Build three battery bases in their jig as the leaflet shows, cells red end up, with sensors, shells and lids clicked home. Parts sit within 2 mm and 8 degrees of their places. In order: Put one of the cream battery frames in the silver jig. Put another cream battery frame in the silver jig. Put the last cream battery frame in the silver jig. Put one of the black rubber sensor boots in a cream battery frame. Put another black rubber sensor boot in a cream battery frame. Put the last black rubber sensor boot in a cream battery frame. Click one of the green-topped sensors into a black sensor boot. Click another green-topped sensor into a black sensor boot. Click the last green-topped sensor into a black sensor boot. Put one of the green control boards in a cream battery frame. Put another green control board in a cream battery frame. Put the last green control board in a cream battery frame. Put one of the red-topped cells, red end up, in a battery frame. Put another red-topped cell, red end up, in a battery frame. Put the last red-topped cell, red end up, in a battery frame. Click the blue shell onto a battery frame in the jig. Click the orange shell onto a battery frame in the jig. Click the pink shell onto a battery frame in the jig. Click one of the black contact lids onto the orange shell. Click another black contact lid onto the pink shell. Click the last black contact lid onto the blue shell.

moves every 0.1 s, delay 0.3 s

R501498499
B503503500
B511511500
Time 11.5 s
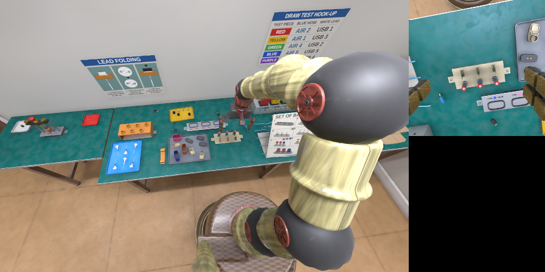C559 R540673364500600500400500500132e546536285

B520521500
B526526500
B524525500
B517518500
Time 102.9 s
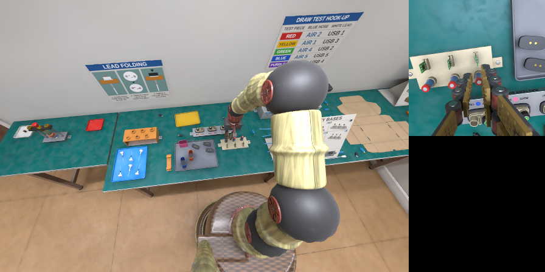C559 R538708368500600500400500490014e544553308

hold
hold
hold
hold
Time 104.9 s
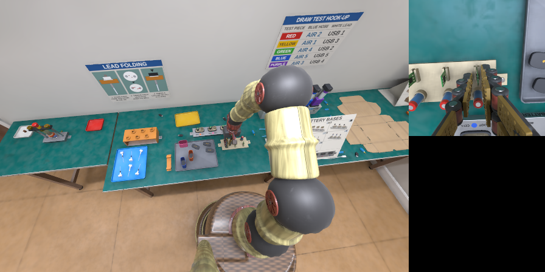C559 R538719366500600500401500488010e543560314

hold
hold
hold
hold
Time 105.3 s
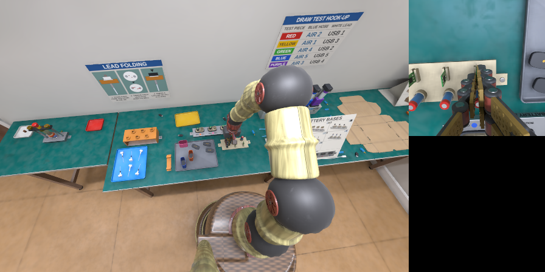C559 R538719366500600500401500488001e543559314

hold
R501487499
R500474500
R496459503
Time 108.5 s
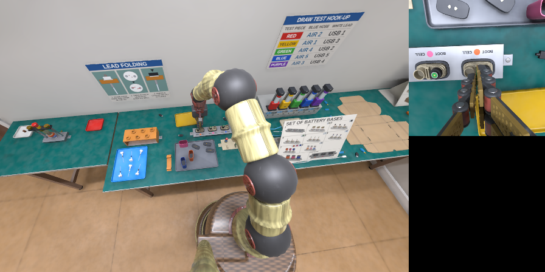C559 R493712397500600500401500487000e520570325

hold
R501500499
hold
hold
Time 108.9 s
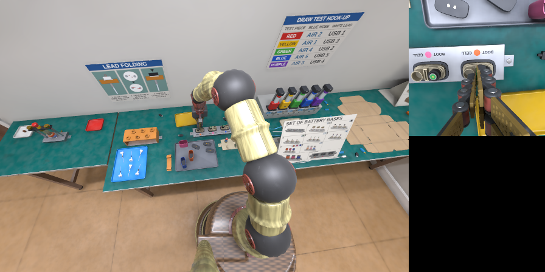C559 R493714397500600500401500487000e520571326

R501500499500500500510
R501500499500500500506
hold
hold
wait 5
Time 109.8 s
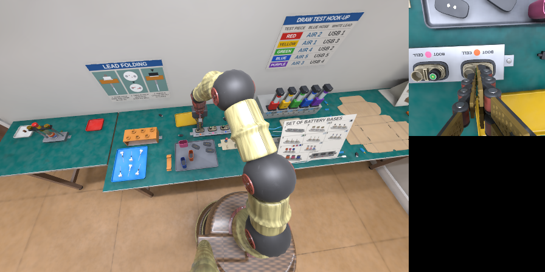C559 R493714397500600500401500487001e520572326

hold
hold
hold
R502488498
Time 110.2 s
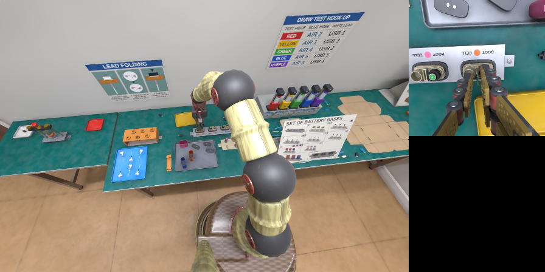C559 R493714397500600500401500487012e520571326

R505478496
R520474490
R538481481
R552489474
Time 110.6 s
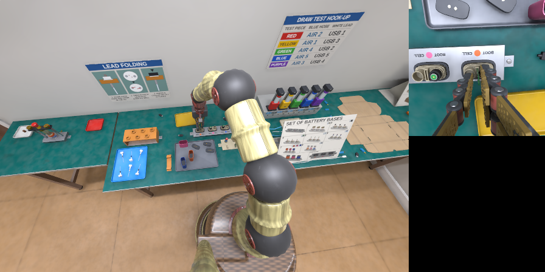C559 R494710396500600500401500487012e521569324

R557495472
R559499471
R559500471
R558499471
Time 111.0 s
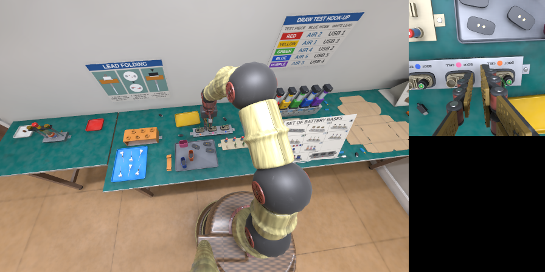C559 R512705388499600501401500487012e531560317

R557498471
R553498473
R547500476
R537504482
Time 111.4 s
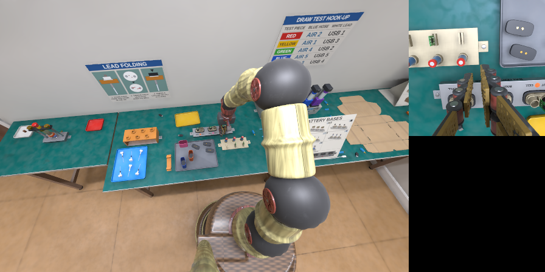C559 R538706375499600501401499487012e542554311

R528509487
R515512492
R506512497
R501507499
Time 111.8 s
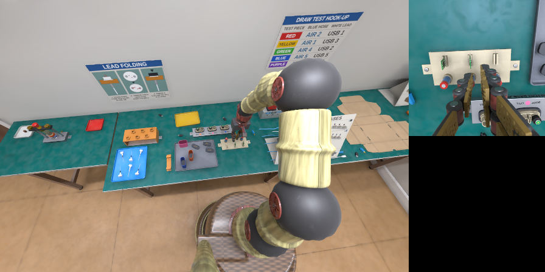C559 R550708369499600500401499487012e550553308

hold
R500498499
hold
hold
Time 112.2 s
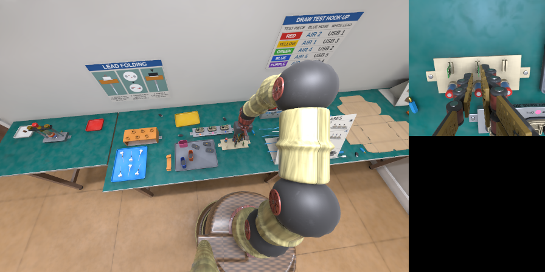C559 R552711368500600500401500487012e551555310

R500502499500501500500
R500506499
R500514499
R500520499
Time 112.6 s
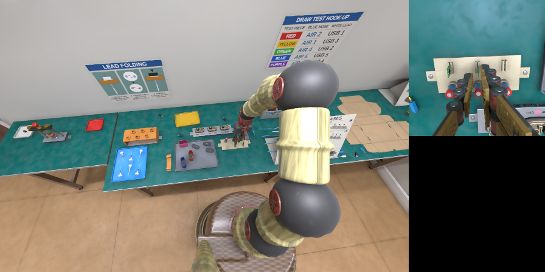C559 R552712368500600500401500487012e550555310

R501517498
R501508500
hold
hold
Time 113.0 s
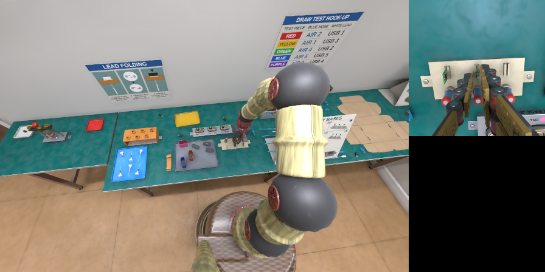C559 R551719368500600499401500488012e550559315

R501498499500500500488
hold
hold
hold
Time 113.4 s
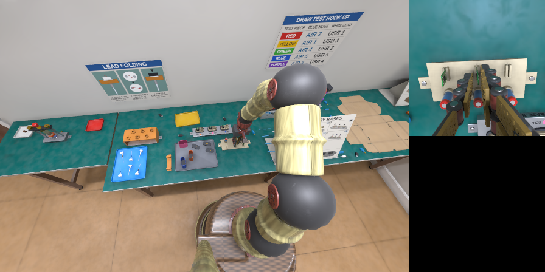C559 R551719368500600500401500488012e550560315

hold
hold
hold
hold
hold
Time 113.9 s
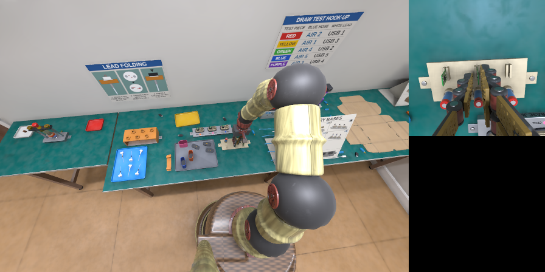C559 R552719368500600500401500488012e550560315

hold
hold
hold
hold
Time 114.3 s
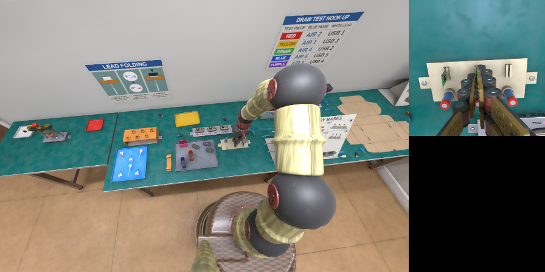C559 R552719368500600500401500488001e550560315

hold
R500488499
R500476499
R497462502
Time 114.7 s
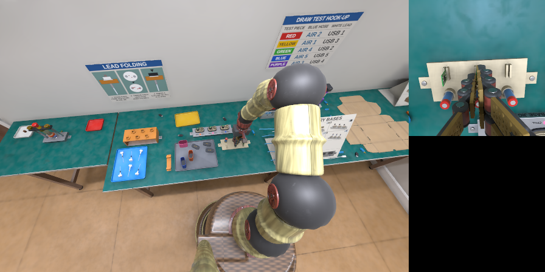C559 R552719368500600500401500488000e550560315

R492457506
R480462516
R469474527
R461487534
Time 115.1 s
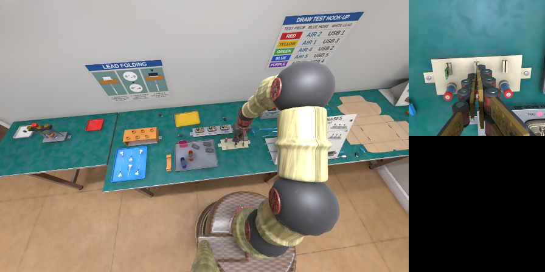C559 R550709369500600500401500488000e549552308

R458495537
R458498536
R459498534
R462499532
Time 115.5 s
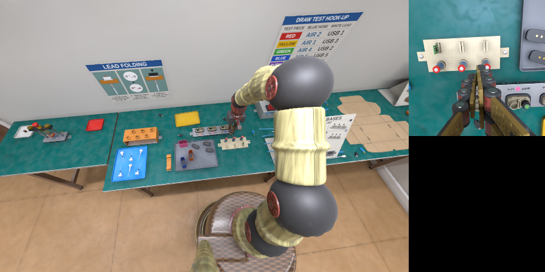C559 R538700380501600499401501488000e542554312

R466503529
R474510522
R483516514
R493517506
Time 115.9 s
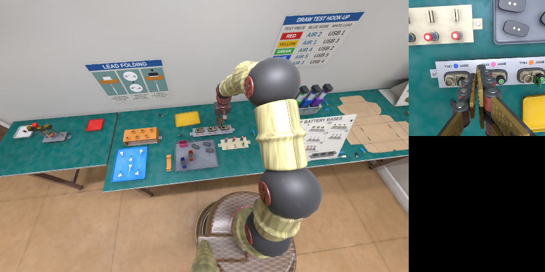C559 R521700394501600499401501488000e535560320

R499513501
R501507499
hold
R501498499
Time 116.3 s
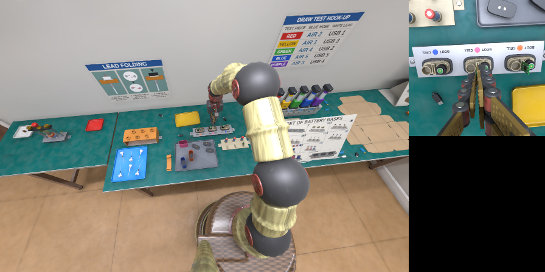C559 R515707400501600499401500488000e532566325

hold
hold
hold
R501500499
R501502498501501500500
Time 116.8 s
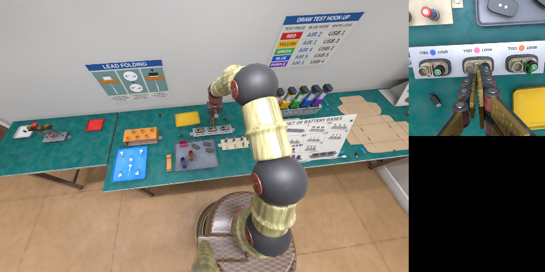C559 R515708400500600500401500488000e532566325

R500504498
R500505499500501500500
R501506499
R501505500
R501504499
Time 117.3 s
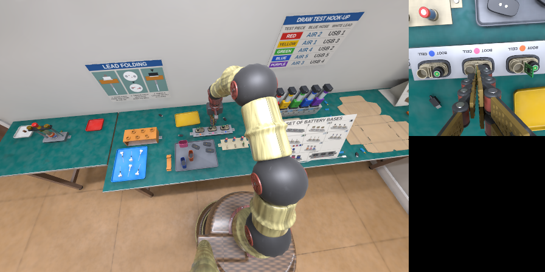C559 R515710400500600500401500489000e531568326

R501503499
R501504498
R501503499
hold
